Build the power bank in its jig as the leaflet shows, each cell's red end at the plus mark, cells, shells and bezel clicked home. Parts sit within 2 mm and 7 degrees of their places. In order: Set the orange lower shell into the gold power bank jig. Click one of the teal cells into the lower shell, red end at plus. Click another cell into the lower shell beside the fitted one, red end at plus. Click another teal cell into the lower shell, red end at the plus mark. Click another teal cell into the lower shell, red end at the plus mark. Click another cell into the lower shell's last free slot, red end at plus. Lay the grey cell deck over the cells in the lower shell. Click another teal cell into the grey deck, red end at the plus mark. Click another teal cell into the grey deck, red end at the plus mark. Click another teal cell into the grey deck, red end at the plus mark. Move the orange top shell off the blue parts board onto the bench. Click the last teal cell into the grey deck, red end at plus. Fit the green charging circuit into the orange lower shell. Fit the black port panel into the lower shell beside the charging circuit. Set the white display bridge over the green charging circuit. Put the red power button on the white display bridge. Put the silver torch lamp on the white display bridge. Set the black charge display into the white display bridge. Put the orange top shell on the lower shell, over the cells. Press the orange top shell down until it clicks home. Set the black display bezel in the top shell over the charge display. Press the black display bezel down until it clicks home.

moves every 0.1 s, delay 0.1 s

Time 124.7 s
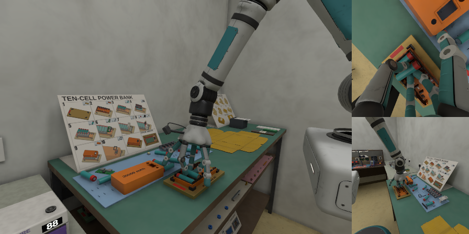C509 R514564383486597483570522568015t500482647i589471645m508511647r491513647l411471645e571418363

hold
Rt500508496m499493497r502494497
Rt500503499m500498499r501498499
Rt500499500m500501500r500501500
Rr499500500
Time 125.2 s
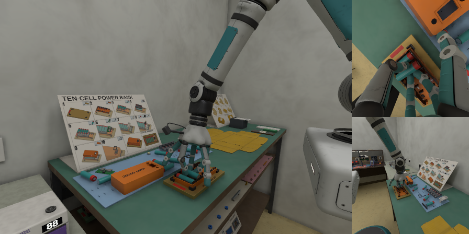C509 R514564383486597483570522568016t500482647i589471645m508512647r491514647l411471645e571418363

Rt500498500m501500500r499500500
Rm501500499r499500499
Rt500496500m503502499r498502499
Rt500494500m503503499r496503499
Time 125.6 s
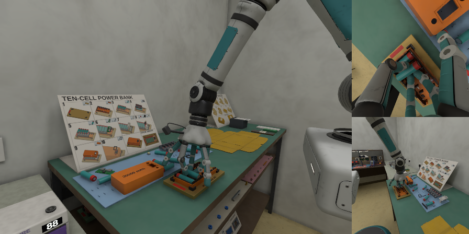C509 R514564383486597483570522568018t500482646i589471645m508513647r490515647l411471645e571418363

Rt500493501m503503500r496503500
Rm501501500r498501500
Rt500495502
Rr501500500
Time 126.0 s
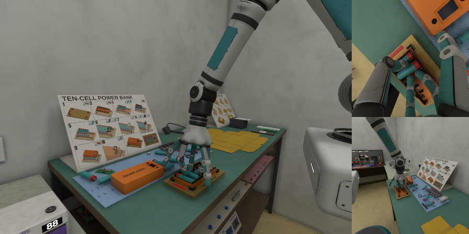C509 R514564383486597483570522568027t500476647i589471645m511516646r487517646l411471645e571418363

R501499500
R501493500
R500487499t500499500
R498486494502497499500t500503499i511497494m501502500l489497494
R496489489505494498500t500505499i513496492l487496492
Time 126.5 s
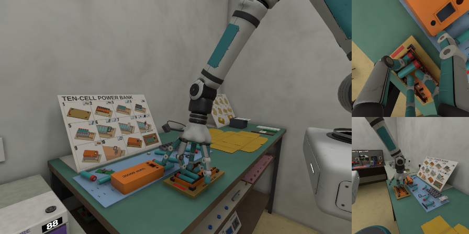C509 R514561383486598483569522569028t500474647i589471645m511516646r488518646l411471645e573417361

R495494489506494497500i513496492l487496492
R496498491504495498500i512496492l488496492
R498503495502497499500i509497494l491497494
R500506498i508497494l492497494
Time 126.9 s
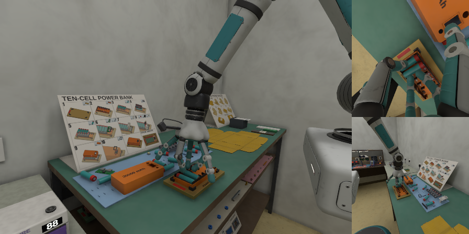C509 R511559378491599489564514576026t500479647i607465634m512517646r488518646l392465634e572416357

R501507500i505498495l495498496
R502507501
R502508501i502500498m501501501r500501501
R502509500i502500498m501503502
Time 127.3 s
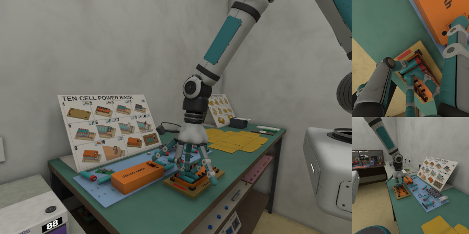C509 R511562378491599489564514576023t500479647i609464632m512514645r488514645l388463630e570417358

R501507500i502500498m501505503r500504502
Ri502499498r499505503
Ri502499498m502507504r499507503
Ri505498496m502508504r498508504
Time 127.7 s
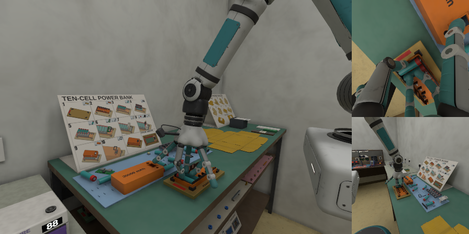C509 R511563378491599490564514576021t500479647i608465633m511513645r488513645l388463629e570418359

Ri504499496m502509505r498509504
Rr498509504
R502502501t500499500i502499498m504511505r497511504
R502496502m504512505r497512504
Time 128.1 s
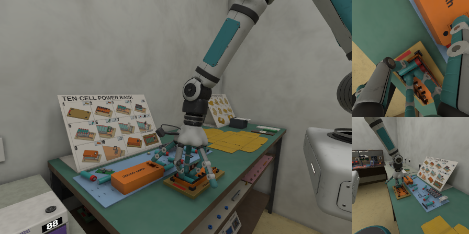C509 R511563378491599490564514576022t500478647i612464630m511514645r488514645l388463629e570418358

R499489506500501500500m505512504r497512504
R489490519500502500500m505511504r497510504
R479495531500503499500m501500500r500499500
R474499538500504499500m499495498r501494498
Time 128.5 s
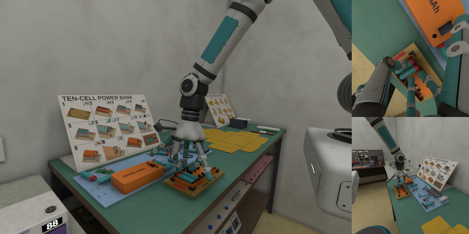C509 R506560385491599490566513574038t500478647i613463629m516525650r485525650l388463629e568419361

R472499540501504499500m498493497
R472499540501504499500r501495498
R472499539501504499500r501498499
R475502536501504500500
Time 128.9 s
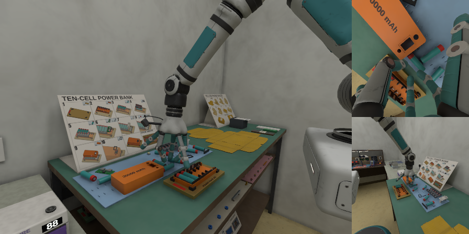C509 R494560402493599491570511570029t500478647i613463629m514519647r487519647l388463629e560426369

R480505530501503500500
R488509518501502500500
R495511508
R500507502
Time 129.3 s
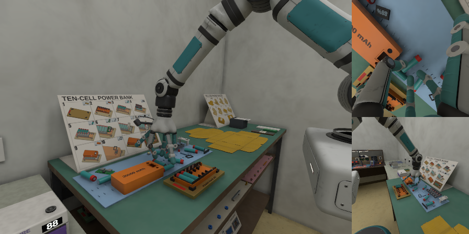C509 R487564411493599492573510568029t500478647i613463629m514519647r487519647l388463629e555432374

hold
hold
hold
hold
R501505500
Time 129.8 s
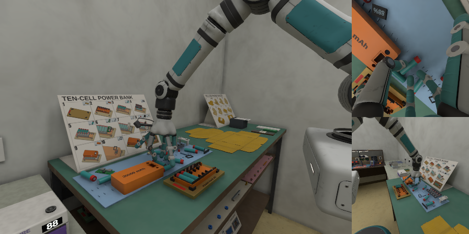C509 R487564411493599492573511568029t500478647i613463629m514519647r487519647l388463629e555433375

R501511500
R501513500
R501510500
hold
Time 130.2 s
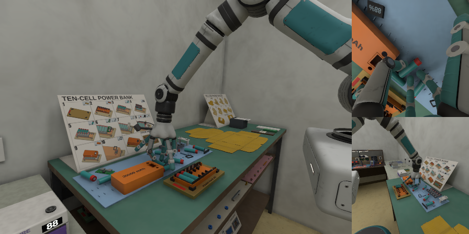C509 R487569411493599492573511568029t500478647i613463629m514519647r487519647l388463629e553435376

R501500500
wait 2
Rt500502500m499498500r501498500
Rt500505500m497496500r503495500
Rm497496500
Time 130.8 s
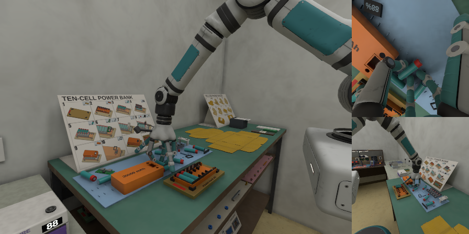C509 R487569411493599492573510568026t500480647i613463629m513517647r488517647l388463629e553435376

Rt500505500m497495500r503495500
Rt500500499m497495500r504495500
Rt500500499m496495499r501499499
Rm496495500
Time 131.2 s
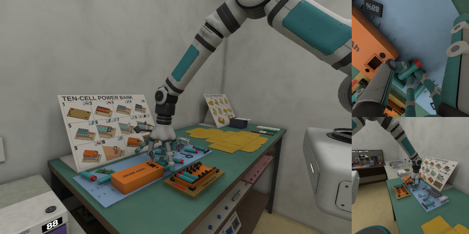C509 R487569411493599492573510568019t500481647i613463629m510513647r490514648l388463629e553435376

Rm496495500
Rt500503499m499498498r503495498
Rt500507497i497501503m498495496r505493497l503501503
Rt500509495i494502505m496494494r506491496l506502505
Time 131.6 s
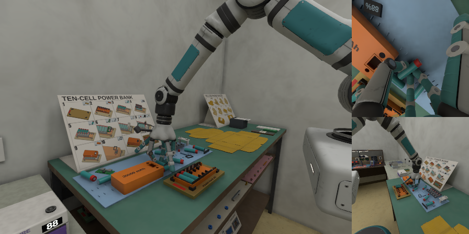C509 R487569411493599492573510568015t500481646i612463630m508511647r491513646l388463630e553435376

Ri494502505m496493495r504493496l506502505
Ri494502505l506502505
Rt500508496i494502505l506502505
Ri494502505m497494496r503493497l506502505
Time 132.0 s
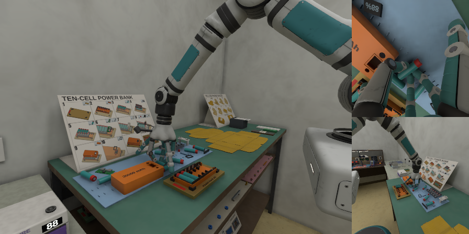C509 R487569411493599492573510568014t500482646i606465635m507510646r492512646l394465635e553435376

R501498500i494502504l506502504
R502490500500500501500i495502504l505502503
R504481498
R513475491501500502500i496502502m498494497l505502503
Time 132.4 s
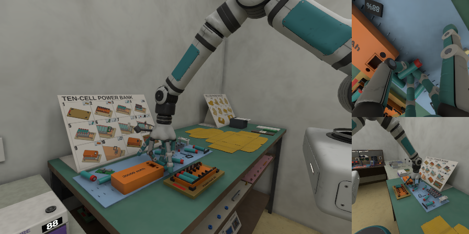C509 R487567411492599492573511568014t500482646i600467640m507510646r492512647l402468641e555433375

R523476482502500503500i500500499l506502503
R532483474502500504500
R538493470502500505500m498493497r503493496l504501502
R541499468503500505500l504501502
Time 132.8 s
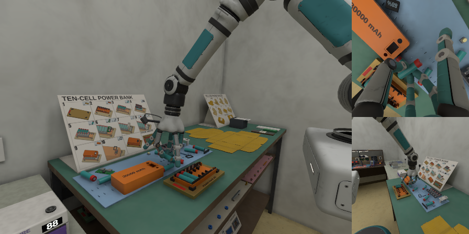C509 R500559401486599496572513568014t500482646i595469643m508510646r492512647l408470644e566421366

R540500468503500505500
R537500471502500504500
R532500476502500504500
R523501483
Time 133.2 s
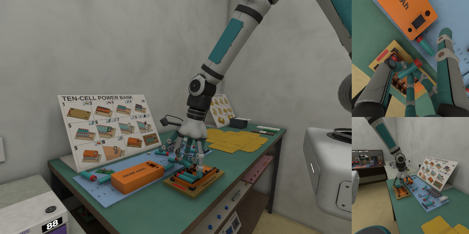C509 R515559389479598500571515569014t500481646i595469643m508510646r492511646l411471645e578414358

R515502490500500501500
R507502496m499493497r502492497
hold
hold
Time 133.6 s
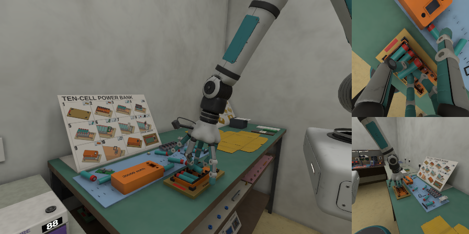C509 R519560386478598500571516569014t500481646i595469643m508510646r492511647l411471645e580413357

hold
R501499500
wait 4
R500500500m500493497r502492496
hold
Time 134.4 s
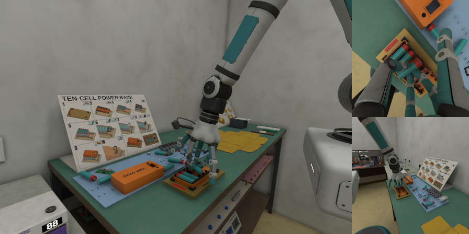C509 R518560386478598500571516569014t500481646i595469643m508509646r492511647l411471645e579413357

hold
hold
R501500501499500499500
R501502502497499497500
R501505502497499497500
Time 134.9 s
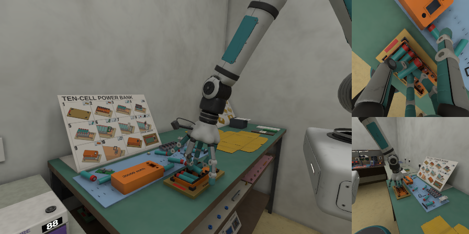C509 R518561386480598499571516569014t500481646i595469643m509509646r492511647l411471645e578414358

R502506501
R501504501498500497500
R501503500495500494500
R501502500493500492500t501509496m500494497r501492496
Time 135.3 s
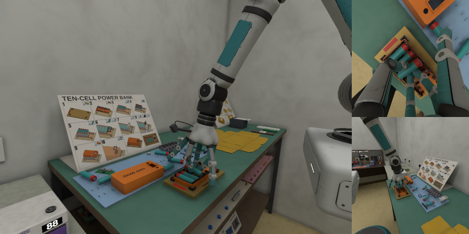C509 R518563386485599495571515569014t500481646i595469643m509509646r492511647l411471645e574416360

R500502501494500493500
R500501501496500496500
hold
hold
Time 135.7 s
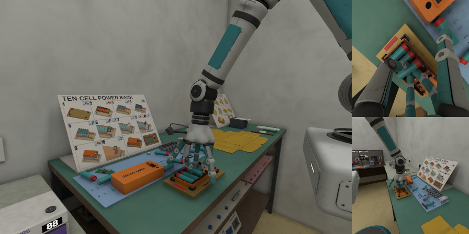C509 R518564386493599487572514567014t500481646i595469643m509509646r492511647l411471645e572418363

R501499500
hold
hold
hold
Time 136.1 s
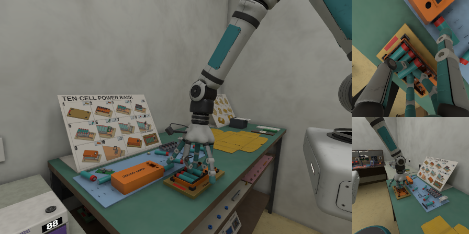C509 R518564386493599487572514567014t500481647i595469643m509509646r492511646l411471645e572418363

Rt501508496i504499497m500495498r501494497
R501500500t500503498i502499499m500498499r500497498
Rt500499500i501500500m500501500r499500500
hold
Rt500499500m501500500r499500500
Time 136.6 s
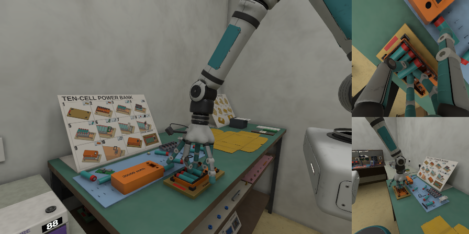C509 R518564386493599487572514567016t500480646i595469643m508511647r491512647l411471645e572418363

R501500499t500498501m502500500r499501500
Rt500497501i503499498m503502500r498503500l496499498
Rt500494500m504504499r497504499
hold
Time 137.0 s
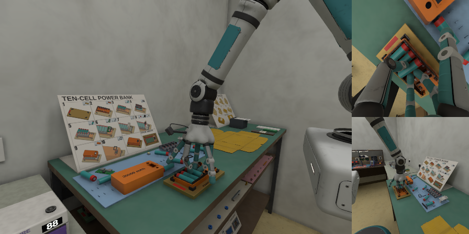C509 R518564386493599487572514567021t500479646i597468642m511513646r489515646l408470644e572418363

Rt500493501r498502500
Rt500494502m500501501
Rr500500501
hold
R501495500
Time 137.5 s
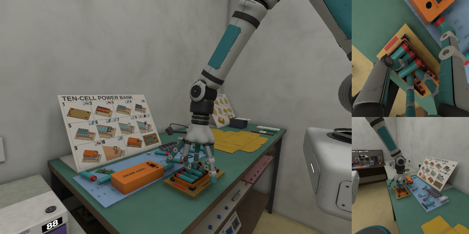C509 R518564386493599487572514567027t500475646i598468641m512515647r488516647l407470643e572418363

R501488500t500497502
R498486497501497501500t500502501i505498496m501501500r499501500l493498496
R494488492502494502500t500505500i510497493m501502500l487496492
R492493490502493502500t500505499i511496491l486495491
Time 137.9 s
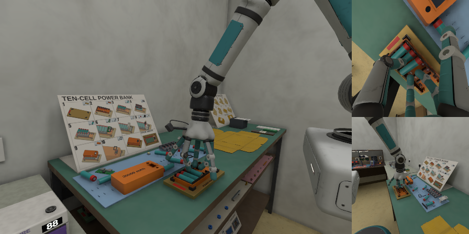C509 R517559384492599488569514571028t500475648i602467638m512515647r488517647l401468640e575416360

R493497492501493502500t500504499i510497492l488496491
R496502496501495501500m500501500l493498494
R499506499i504499496l496499496
R501508500l496499497
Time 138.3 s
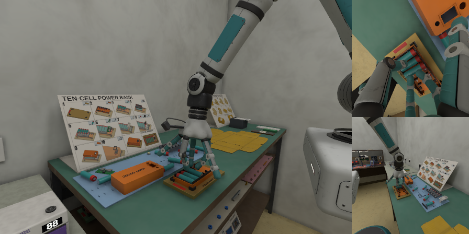C509 R515559382491599489564514576026t500478647i612464631m513517647r487517647l391465632e573416359

R501508500
R502508500i504499496
R502508500i504499496m500503501
R502507500m500506503r501505502
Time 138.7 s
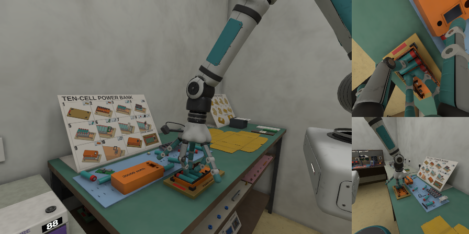C509 R514562382491599490564514576022t500479647i610465632m513513645r487513645l388464630e571417360

Ri504498496r501507502
Rm500508503
Rm500508503r500508503
Rm500509503r500509503
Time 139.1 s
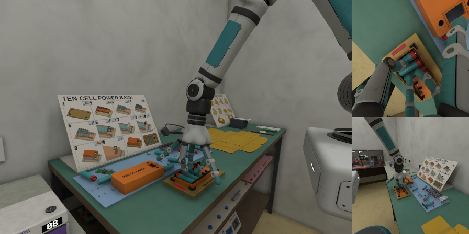C509 R514563382491599490564513576022t500479647i611464631m513513645r487513645l387464629e571417360

Ri502500498m500510503
R502502501t500499500m500511503r500511503
R501498503500496500500m501512503r500511503
R499493505500491500500r500512504
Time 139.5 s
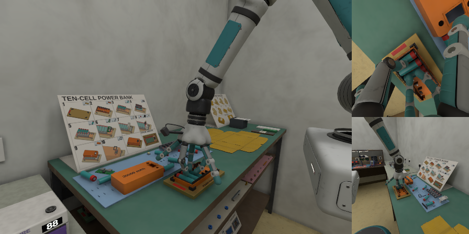C509 R514563382491599490563514576024t500478647i611464631m512515645r487515645l387464629e571417360

R493493510502479499500i503499497m502511503r499511503
R487496515504467498500m502502501r499502501
R484498517505459498500m501495499r499495499
R483499518506456499500m500493498r500493498
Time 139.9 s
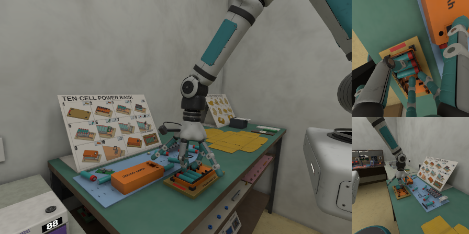C509 R510561387497600491532509594036t500478647i612464630m514525648r487525649l387464629e567419362

R483499518506456500500i502499498
R484499518506456500500m499497499
R484499518506456502500i501499499
R484499518506456503500
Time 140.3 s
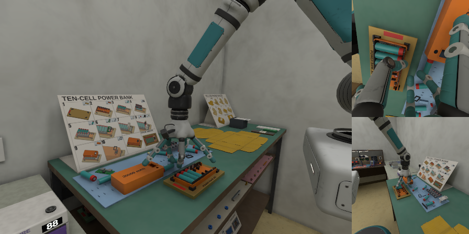C509 R503561395501600500467501594029t500478647i613463629m513519647r487519647l387464629e563423363

R485499517505458504500r500499500
R487500515504462503500
R491505511503473503500
R496511507502485502500
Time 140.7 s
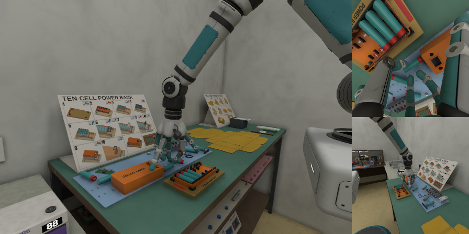C509 R496562402494600505418492557028t500478647i613463629m513518646r487518647l387464629e560425365

R499509503
hold
hold
hold
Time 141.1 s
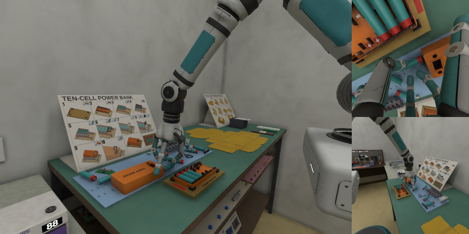C509 R495564403493600506416491553028t500478647i613463629m513518646r487518647l387464629e559426366

hold
R501505500
R501511501
R502512501
